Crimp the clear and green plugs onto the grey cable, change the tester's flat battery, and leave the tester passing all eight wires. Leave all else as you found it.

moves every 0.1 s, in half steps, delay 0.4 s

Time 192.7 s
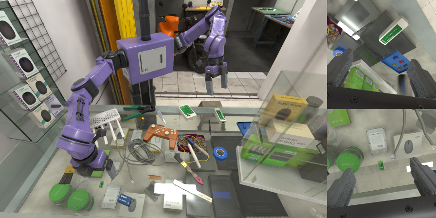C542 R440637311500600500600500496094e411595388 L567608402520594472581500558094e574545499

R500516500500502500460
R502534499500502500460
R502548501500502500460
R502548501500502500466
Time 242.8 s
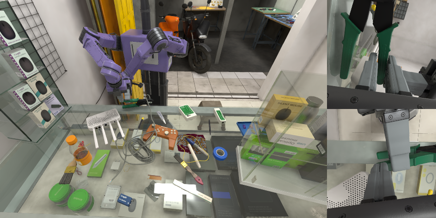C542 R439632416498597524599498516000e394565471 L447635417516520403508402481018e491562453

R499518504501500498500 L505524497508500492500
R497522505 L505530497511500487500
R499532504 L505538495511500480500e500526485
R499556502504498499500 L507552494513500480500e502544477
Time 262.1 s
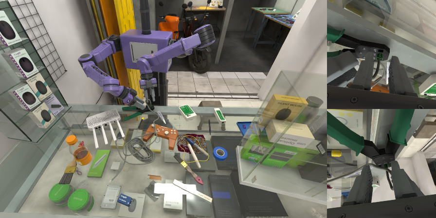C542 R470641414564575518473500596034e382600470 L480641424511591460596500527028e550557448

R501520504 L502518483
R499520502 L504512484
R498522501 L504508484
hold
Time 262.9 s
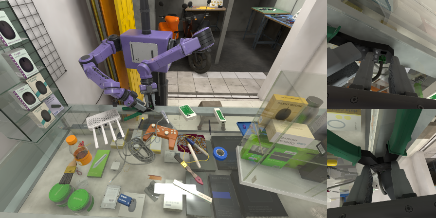C542 R470645416565574518473500596033e382602470 L481646419512591460596500529029e549560446

hold
hold
R500524500
hold
hold
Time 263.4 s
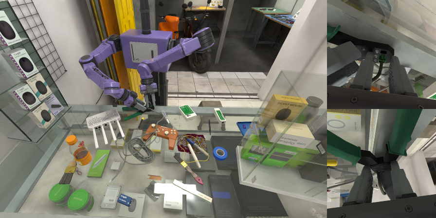C542 R470645416565574518473500596033e382602470 L481646418512591459596500529027e550560446

L501496496
L501488496e505498503
L501478496e508494506
L501470496e504492507
L499464496
L499460496
L498468499
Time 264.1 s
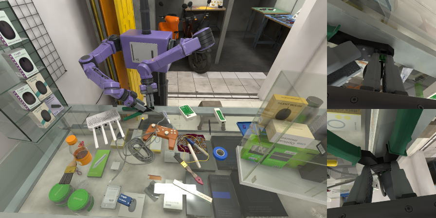C542 R470645416565573518473500596033e382603470 L481646418512591460596500529011e550560446

L499478498
L499488498
R498522501
R498510501
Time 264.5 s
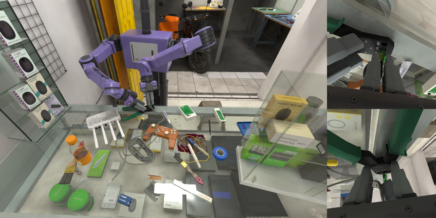C542 R471645415565574518473500596033e382602470 L481641418512591459596500529011e551558447

R498498501
R498486501 L499500496
R500474500
R500474500
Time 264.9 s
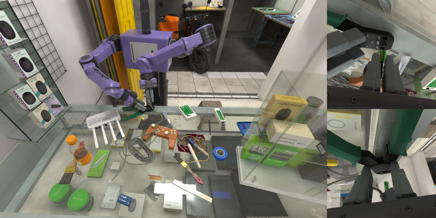C542 R470645415565573518473500596033e382603470 L481637418512591459596500529011e552557449

R501486502
hold
L500502500
hold
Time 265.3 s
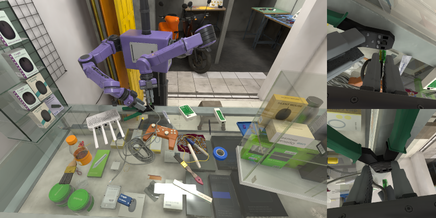C542 R470643415564574519472500596034e381601470 L481638417512591460596500529011e552557449

hold
hold
R488478501e491498504 L500472500
R474456503501504502516 L498446501e510484514
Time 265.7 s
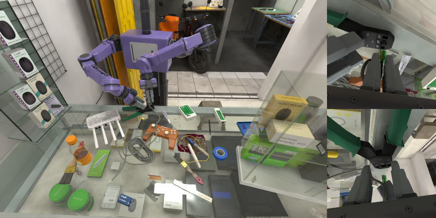C542 R470642416564575518472500596034e381600470 L481637418512591459596500529011e552557449

R456444507503514503500 L491430498500504500500
R446450514506524507500 L479434497500512500500
R439458520511532510500 L461438494500524500500
R435466521512536513500 L444442490500532500500
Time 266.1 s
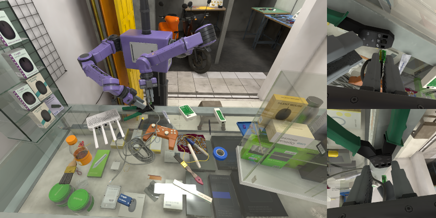C542 R468638415564575518473500596050e380599470 L481633417512591460596500529011e553555450

R433470522514540513500 L432446487500540500500e477502490
R433470522514540513500 L428450486500542500500e473508484
R433470522514540515500 L428452484500544500500e473512482
R436470523512540515500 L426452486498544501500e471510485
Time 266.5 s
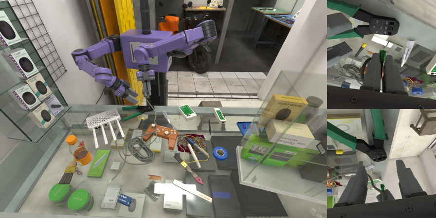C542 R460631418563577512488495599050e372594474 L476623417508591459598500520011e553553452

R434470524512540515500 L426454486499544502500
R434470524512540513500 L427454488499544502500
R432470524514540513500e465468548 L427454488500544500500
R434472524514540513500e469470547 L427452488500544500500
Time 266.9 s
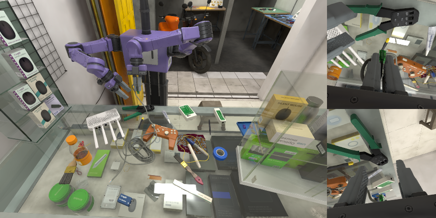C542 R448625422558582503514487598050e361586482 L463614414498591458600499494011e548553449

R434470524514540515500e473470546 L427452488500544500500
R431470522512540515500 L429454488499544502500
R432470524512540515500 L429454488499546502500e455518485
R432470524512540513500 L429454490499546502500e449518487
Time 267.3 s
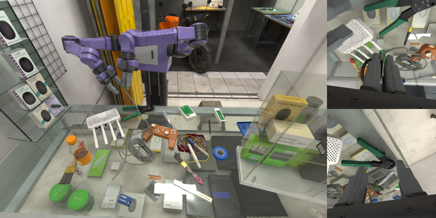C542 R436620426550586495540482590050e354579491 L450606412486591460594500466011e542554447

R434470526514540513500 L427454490500544500500e444518490
R432470524514540515500 L431456489498540501500e440514493
R432470526514540515500 L453470494501528502500
R432470526512540515500 L479486497
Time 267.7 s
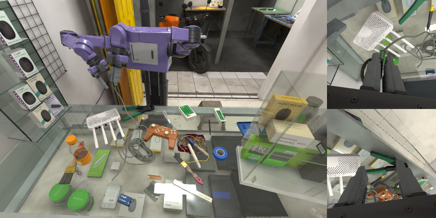C542 R423615430540591490563480575050e349574500 L437597410476591466581500442011e533556444

R432470526512540513500
R435468528512540515500
R433468528514540515500
R432468526514540515500e497486528
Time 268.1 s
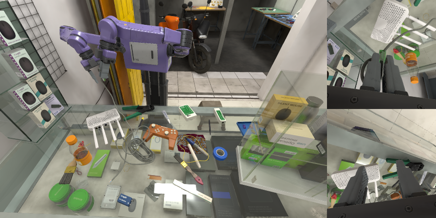C542 R411609435530595489581481555050e347569508 L426591408469591472566500425011e523559443

R430470527514540513500
R430470527512540515500
R433470528512540515500 L500498500
R433468528512540515500
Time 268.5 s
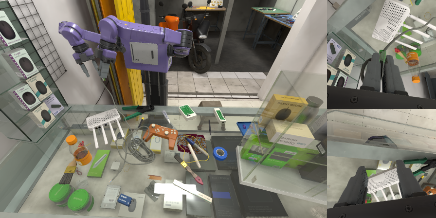C542 R399604440519598490594485532050e345565515 L426590408468591473566501425011e523559443

R433468528514540515500
R437470527514538513500
R455478518509526510500
hold
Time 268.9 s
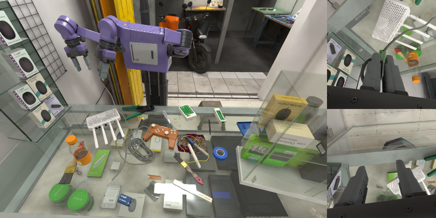C542 R385597445507600494600493503050e345562522 L426590408468591473566501425011e523559443

hold
hold
R502500499500500500500
hold
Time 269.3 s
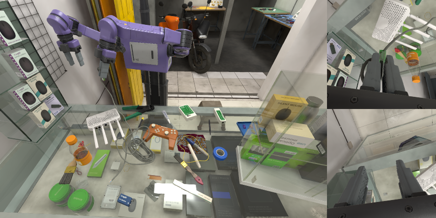C542 R376593449500600499599500485050e346559525 L426590408468591473566501425011e523559443

B500500502
B500500508
B500500517
R502500499 B500500527
B500500536
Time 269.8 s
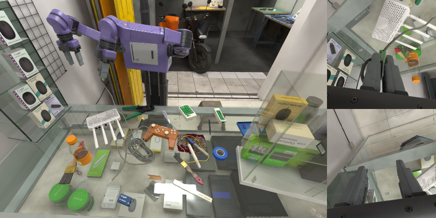C542 R376593449500600500599500485050e346559525 L426590408468591473566501425011e523559443

R503500497 L506500498 B500500544
B500500551
B500500558
L502500499 B500500564
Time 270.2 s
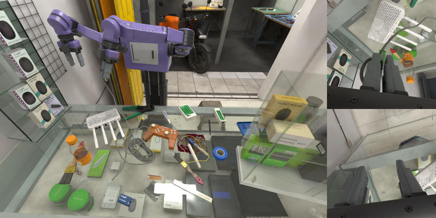C542 R381593444500600500600500490050e347559516 L433590406470591471570500429011e530559447

R504500501 B500500570
B500500575
L502500501 B500500579
B500500582
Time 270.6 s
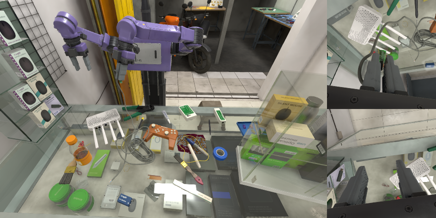C542 R394593432500600500600500503050e351559501 L451590402474591467579501438011e540559454

L502500501499500498500 B500500584
R500498500 B500500585
B500500585
B500500585
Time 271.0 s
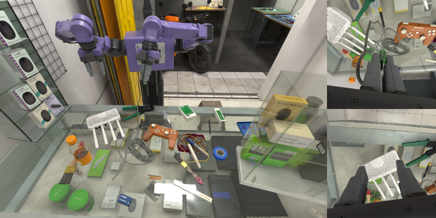C542 R419594418500600500597500525050e362559476 L481590400481591462590501457011e557559470

B500500583
B500500580
L499498502 B500500576
B500500572
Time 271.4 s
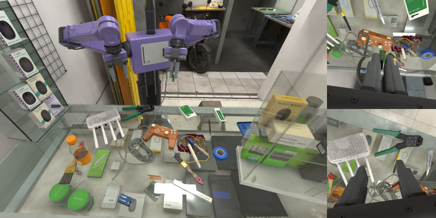C542 R451593408500600500588500548050e381558451 L515590406492591459598500480011e571559493

B500500566
B500500560
R498500501 B500500553
B500500545
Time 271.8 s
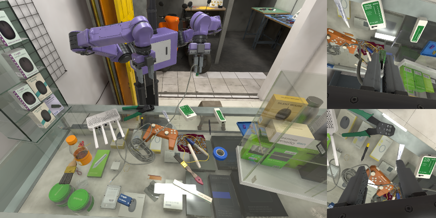C542 R486593407500600500573500569050e410558428 L548590422503591458600500506011e580559523

L498498499 B500500537
R496500501 B500500529
B500500520
L498500499 B500500510
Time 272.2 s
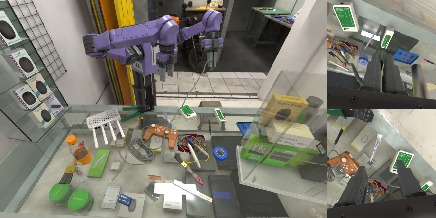C542 R508593411500600500560500580050e428558419 L567590437510591459597500523011e581559540

R498500499 B503500503
B514500500
B529500499
B543500499
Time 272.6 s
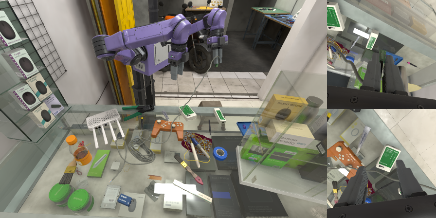C542 R517593414500600500553500585050e436559417 L574590444513591460595500530011e581559547

R514506490 B553500499
B560500499
B562500499
B559500500
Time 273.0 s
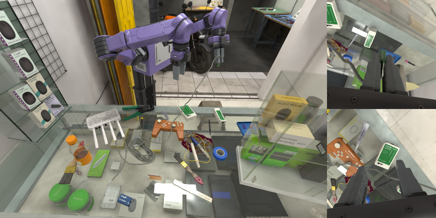C542 R522593411501600499553500585050e444559411 L579589440514590460595499531011e589559540

B552500500
B541500500
B528500500
B513500499
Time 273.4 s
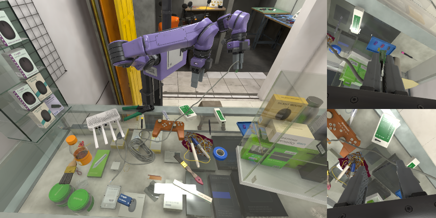C542 R541594396500600500553500585050e459559399 L598591425513591460595500530011e604559528

B503500494
B498500484
B499500471
R498500499 L497500497 B500500458
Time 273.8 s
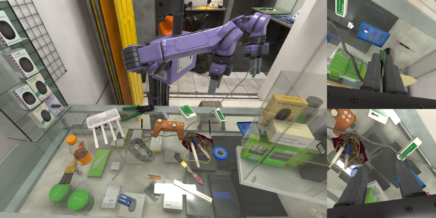C542 R556594384500600500553500585050e473559388 L613591414513591460595500530011e618559517

B500500448
R500502494 B500500439
R496500499500502500500 L496498499500502500500 B500500431
B500500425
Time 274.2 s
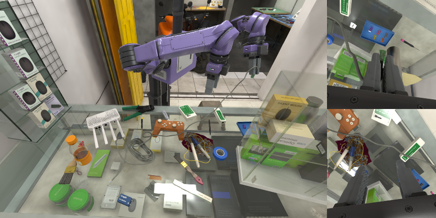C542 R549593384500600499557500582050e468559389 L608590411511591459596500526011e619559513

R495498503 B500500421
L498500501 B500500420
B500500421
B500500424
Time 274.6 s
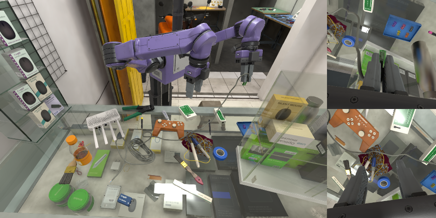C542 R528594378500600500570500571050e448559399 L590590394504591458600500509011e618559494

B500500429
B500500436
Re501506496 B500500444
L504500501 B500500454
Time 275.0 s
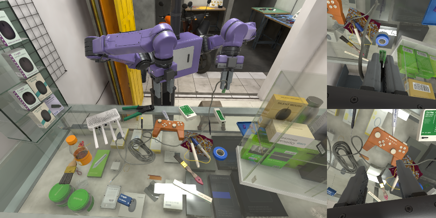C542 R496593378500600500585500552050e424559416 L561590380494591459599500485011e611559470

R504500499 B500500466
B500500479
R506500500 L504500501
R506500500 L507500502
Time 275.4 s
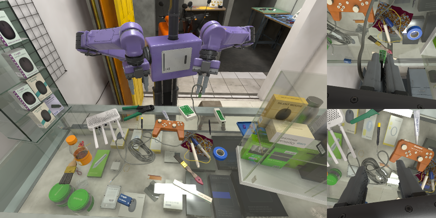C542 R469593384500600500594500534050e405560437 L532590373486591461594500465011e600559448

hold
hold
hold
L498498499500498500500
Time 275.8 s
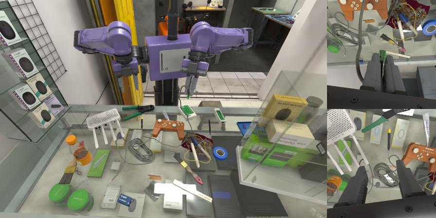C542 R463593387500600500596500528050e403559441 L525590371484591461592500460011e598559445

hold
R500498500500498500500
L501500502
hold
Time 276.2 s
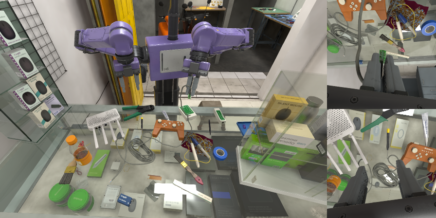C542 R464593386500600500596500529050e403559441 L526590372483591461592500460011e598559445

hold
L500500500
R505504503 L504498499
R536520519 L526492489500502500500
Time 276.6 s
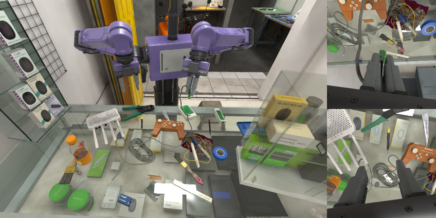C542 R463593386500600500596500529050e403559441 L526590371484591461592500461011e598559445

R572538537 L552484478500506500500
R598552551 L573480470500508500500
R605556555e534488472 L581478468500508500500e528514505
R606556557e539488467 L579478469500506500500e524514504
R604556555e549486464 L574478468500506500500e519514503
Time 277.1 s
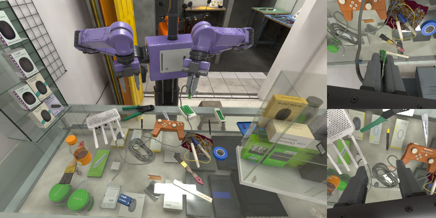C542 R465594387500600500596500529050e403559441 L527590371484591461592500461011e598559446

R601556554e558482462 L572478467500506500500e515510502
R603556552e568480461 L574476468500508500500e513508501
R607554546499502498500e578482459 L576478467500508500500e508506500
R612550539499502498510e590484458 L573480470498508501500e504506499
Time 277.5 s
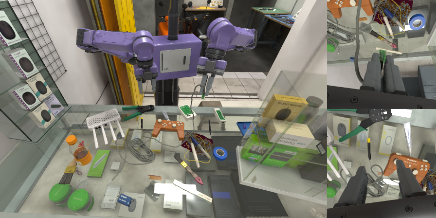C542 R483604396499600499596501530050e409557436 L540586366482591462590500457011e603561447

R613548530499504498500e599488459 L549486481
R615544521501506498500e608492463 L522492490
R615542513501508498500e613498466
R617538506499508498500e618504471
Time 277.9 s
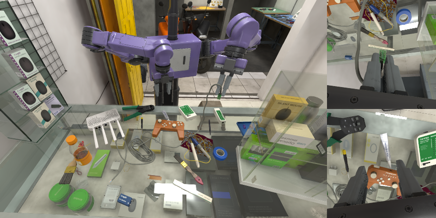C542 R501614406499600499596501529050e421553429 L553582360480591463588500452011e606563447

R622536499499508498500e621512479
R627534494499510498500e624520484
R627532489499510498500e624528492
R627532487499512498500e624534498
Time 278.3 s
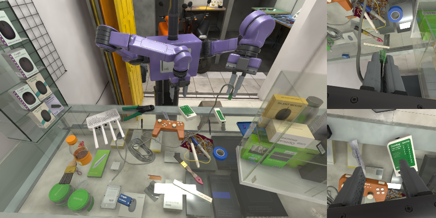C542 R521622410499600500597501526060e440551422 L560580357479590463587500450011e606563447

R626532485499512498500e622542507
R626532485499512496500e622548515
R626530485499512496500e623556526
R621530487498510499500e617564535 L501500502
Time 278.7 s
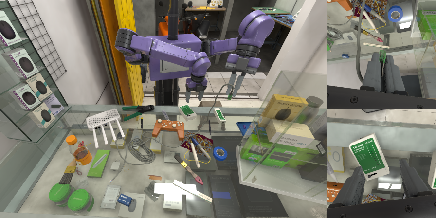C542 R546629409499600500598501520060e468555419 L560580357479590463587500450011e606563447

R585520492
R542510495498504499500
hold
hold
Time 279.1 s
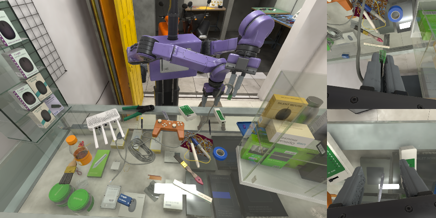C542 R568635406499600501599501512060e491565423 L560580357479590463587500450011e606563447

R498498499499500498500
hold
hold
L504500499
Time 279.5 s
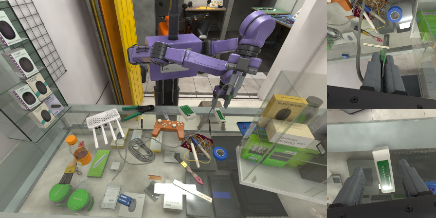C542 R577637406499600500599501510060e496569425 L560580357479590463587500450011e606563447

L502498499
hold
hold
hold
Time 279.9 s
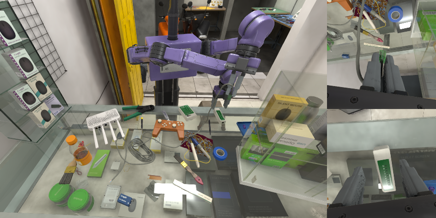C542 R576637406500600500600500510060e496569425 L560580357479590463587500450011e606563447

hold
R504516501500500500494
R505534503 L500500500
R505548503
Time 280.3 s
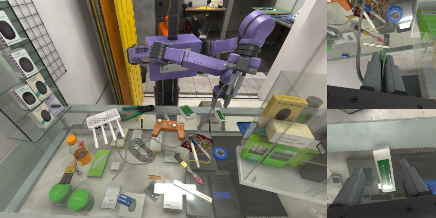C542 R576637406500600500600500510060e496569425 L560580357479590463587500450011e606563447

R502550501
R502548499
R500542500
R500528500
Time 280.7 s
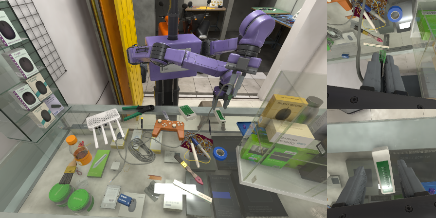C542 R577640406500600500599500510054e497570425 L560580357479590463587500450011e606563447

hold
hold
hold
hold
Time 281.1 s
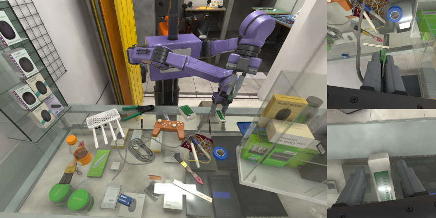C542 R577648406500600500599500510054e498573425 L560580357479590463587500450011e606563447

hold
hold
R498498501
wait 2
R498500501
Re497506495
hold
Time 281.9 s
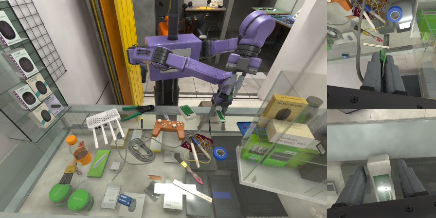C542 R577650406500600500600500510054e498574425 L560580357479590463587500450011e606563447

R500500500500500500460
R500500500500500500460
R500500500500500500464
hold
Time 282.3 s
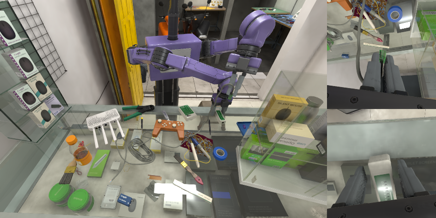C542 R577650406500600500600500510054e497574424 L560580357479590463587500450011e606563447

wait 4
R482464503493498504500
R460432504484496510500
R430418508475494517500
R408430514472494520500e450408515 L495500505504498499500
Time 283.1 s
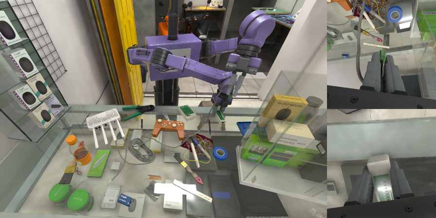C542 R577650406500600500600500510031e498575424 L560580357479590463587500450011e606563447

R394446515470494520500e440414516 L485510512516494506500
R390456514472494520500e439420520 L473524522533490514500
R385466512472492520500e439424526 L460536529547486521500
R383470512472494520500e440428532 L451542536553484521500
